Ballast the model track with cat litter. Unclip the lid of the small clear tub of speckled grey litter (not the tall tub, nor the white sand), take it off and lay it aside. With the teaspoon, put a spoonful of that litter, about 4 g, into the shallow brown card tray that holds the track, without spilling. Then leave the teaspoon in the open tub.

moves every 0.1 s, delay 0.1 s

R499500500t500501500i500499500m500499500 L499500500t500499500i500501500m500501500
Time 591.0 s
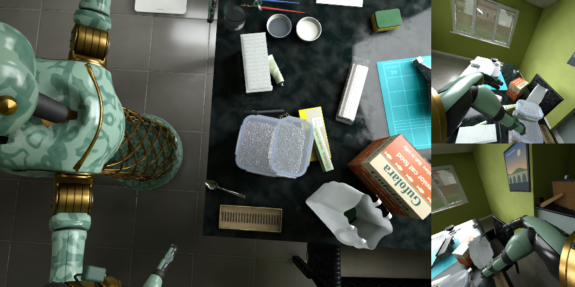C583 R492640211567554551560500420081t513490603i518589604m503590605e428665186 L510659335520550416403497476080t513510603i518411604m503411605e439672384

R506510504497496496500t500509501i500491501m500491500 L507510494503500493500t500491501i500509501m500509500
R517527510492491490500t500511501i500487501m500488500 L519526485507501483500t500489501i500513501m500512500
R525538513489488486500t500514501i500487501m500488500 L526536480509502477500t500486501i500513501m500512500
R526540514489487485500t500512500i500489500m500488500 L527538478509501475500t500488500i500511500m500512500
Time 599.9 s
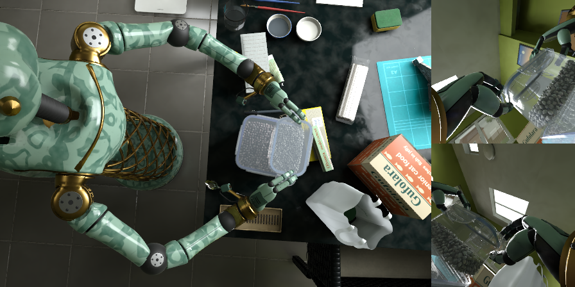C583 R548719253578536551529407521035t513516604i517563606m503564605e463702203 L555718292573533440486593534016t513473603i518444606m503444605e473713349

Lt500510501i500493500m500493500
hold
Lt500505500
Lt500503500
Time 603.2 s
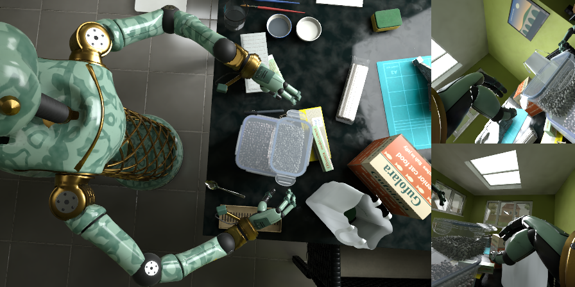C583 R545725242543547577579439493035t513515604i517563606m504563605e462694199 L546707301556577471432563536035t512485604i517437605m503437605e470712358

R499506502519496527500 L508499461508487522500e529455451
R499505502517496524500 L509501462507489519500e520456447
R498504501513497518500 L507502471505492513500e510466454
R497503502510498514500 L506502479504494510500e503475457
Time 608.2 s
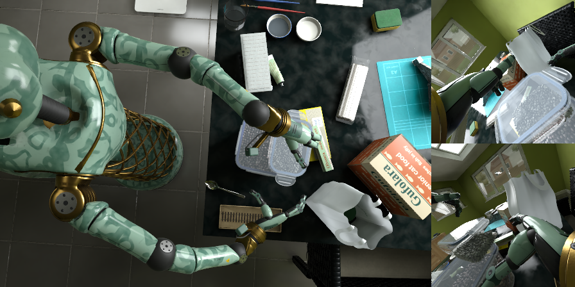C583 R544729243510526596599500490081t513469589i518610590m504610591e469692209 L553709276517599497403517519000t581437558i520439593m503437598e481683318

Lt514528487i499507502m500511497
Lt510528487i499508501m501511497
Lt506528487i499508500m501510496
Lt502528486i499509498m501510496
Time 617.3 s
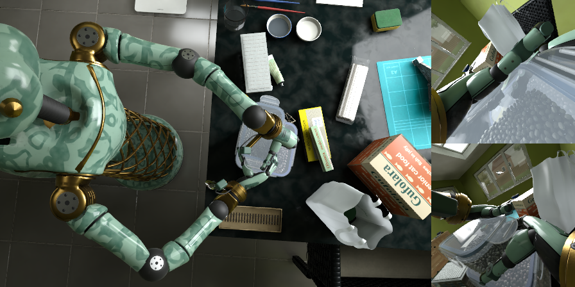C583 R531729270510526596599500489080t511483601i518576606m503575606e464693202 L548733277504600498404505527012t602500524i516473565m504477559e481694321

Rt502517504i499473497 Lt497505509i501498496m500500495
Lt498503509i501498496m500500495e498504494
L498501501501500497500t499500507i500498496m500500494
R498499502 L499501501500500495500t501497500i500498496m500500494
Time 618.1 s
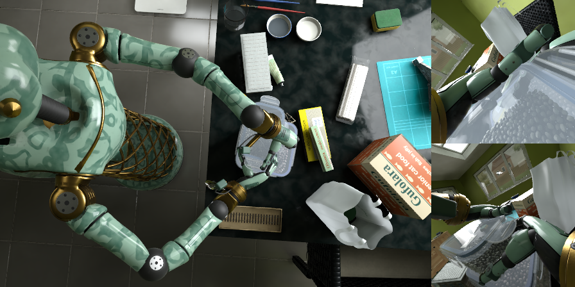C583 R531729270511526596599500489080t512483601i517576606m503575606e464694202 L549733276508600496404508527014t602498522i517467556m505476551e481696323

R497499502500500500500 L497500502500500500500t501495498i501497497
L497499502i501497497
L500497501500500495500t500500501i501497498
L502496500499501490500t499504504i500499500
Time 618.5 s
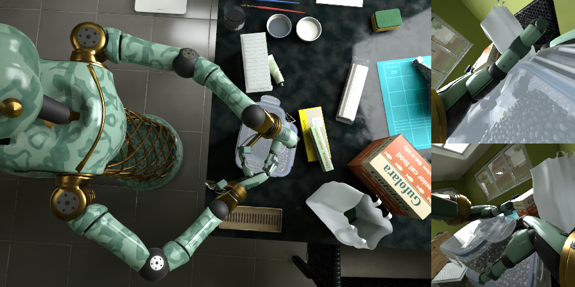C583 R532729270511526596599499489080t513483601i517576606m503575606e464694202 L549733276510599496404511527011t604493520i518463552m505476550e481697323

L501497501499501492500t498507506i500502502
L498499502500500497500t498508505i499503502
Rt500517504 Lt498506502
Lt499503498
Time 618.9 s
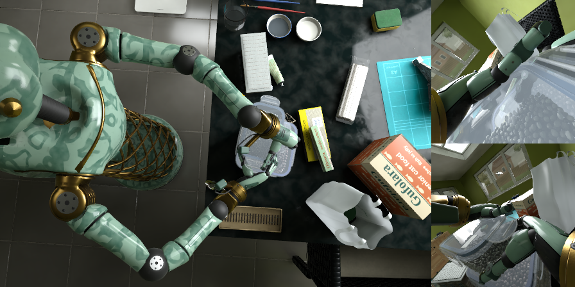C583 R531729270511526596599499489080t512484601i517576606m503575606e464694202 L550732276516598495405517527015t602499521i517465554m504477551e481698325

L498501502t500500497
Lt501497498
Lt501496502
Lt501498508
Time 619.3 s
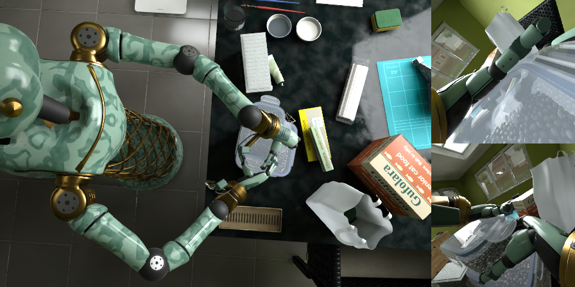C583 R531729270511526596599499489080t512483601i517576606m503575606e464694202 L551732276516598495405517527015t602498517i517465554m504477550e481698325

L497499502500500500500t500500511i500503504m500504503
R497499502500500500500 L497500502t500501511i500502504m501500511
Lt500500507i500502505m501499512
Lt500499501i500502504m501498512
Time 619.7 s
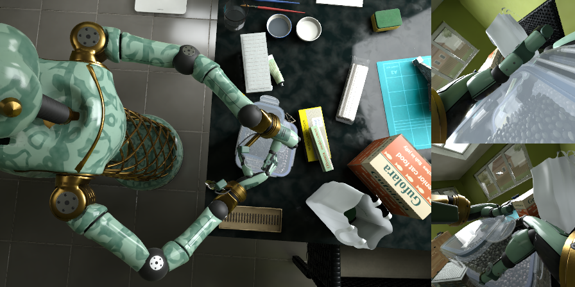C583 R531729270511526596599499489080t512484601i517576606m503575606e464694202 L550732276516599494405517527011t603496527i517468558m505478560e481697325

Rt500517504 Lt500500496i500502504m500498510
Lt500501495i500502504m500501507
Lt499502495i500502504m500502505
Lt499503495i500502504m500502504
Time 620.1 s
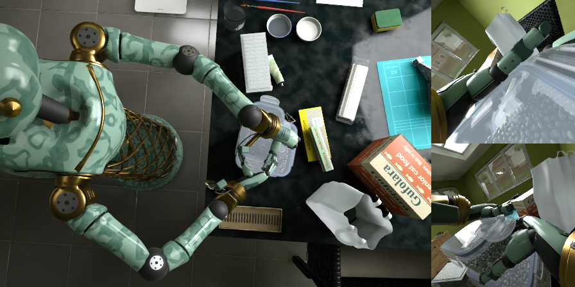C583 R531729270511526596599499489080t512483601i517576606m503575606e464694202 L550732276516599495405517527009t603496522i517470562m505477570e481698325

Lt498504498i500502504m500502504
Lt499503499i500502504m500501505
Lt499503504i500501504m500501505
Lt501500508i500501505m500500505
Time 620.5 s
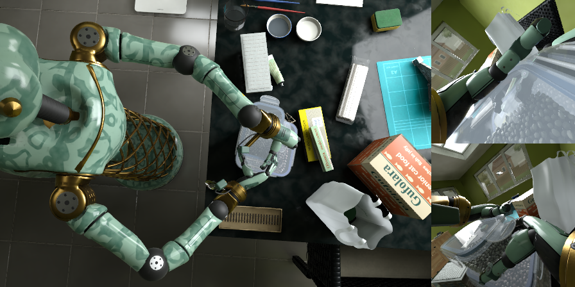C583 R531729270511526596599499489080t512484601i517576606m503575606e464694202 L551732276516599495405517527011t602500518i517473568m505480575e481698325

Lt500501511i500501505m500500505
L499500501500500499500t499502511i500501505m500500504
L505498499500500496500t499502509i500500505
L509496498499500494500t500498502i500500505
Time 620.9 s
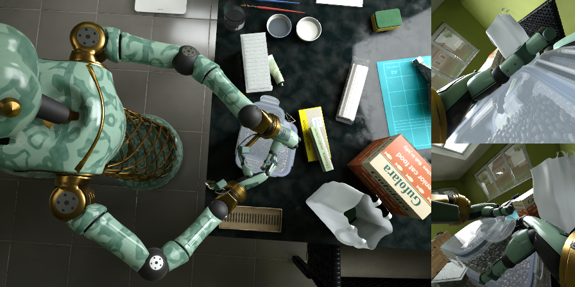C583 R531729270511526596599499489080t512484601i516576606m503575606e464694202 L551731276517598494405518527010t602500527i517474574m505480582e481697324

L508486499498499491500t501496498i500500505
L505473500498499489500t501497498i500500505
L500465502498500490500t501499496i500499505m499497500
L494462503497500491500t500503499i500499504m499495501
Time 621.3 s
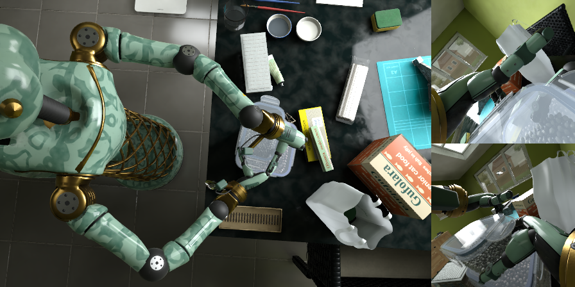C583 R531729270510526596599499489080t512484601i517576606m503575606e464694202 L556723274530595492408531526007t603496527i517474581m505480582e482695324

L487465505497500492500i499499504m500493501
L479468508498500493500m500492502
L468475511499500496500t499505499i499500500m500495499
L461480514500500498500i500500499m500499499
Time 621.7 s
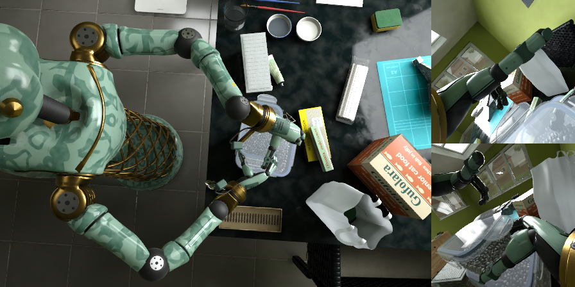C583 R531729270510526596599499489078t512484601i517575606m502574607e464694202 L549708276540591488413542525011t603495528i516472586m505471584e482692333

L458482515500500499500
L458483514i501500499
L465486512500500500500
L475490509e498499507
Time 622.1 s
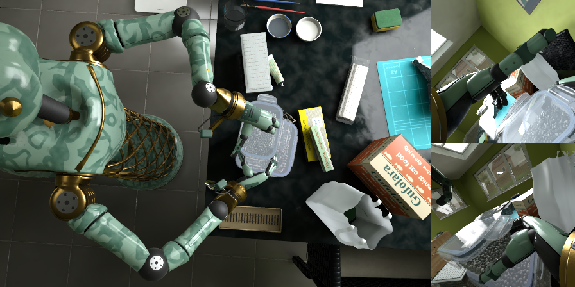C583 R531729270510526596599500489078t512484601i517575606m502574606e464693202 L532700282543590488414545525014t603499527i516472584m505471583e481689345

Rt498517504m502488499 L487496505
hold
L498500501
hold
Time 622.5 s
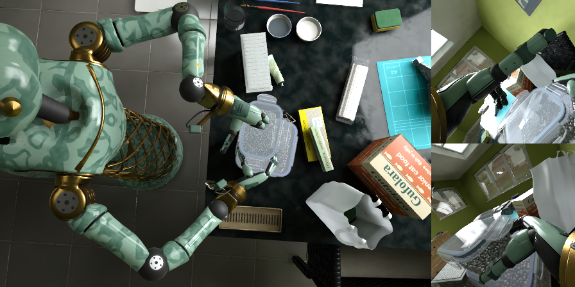C583 R531729270511526596599500489078t512484601i517575606m503574607e464694202 L528699284542590488414544524014t603499527i517473584m505471583e480689347

Li500500501
Lt496506515i500494507m500497504
Lt482514541i501474521m499483515
Lt461516558i502451521m499464521
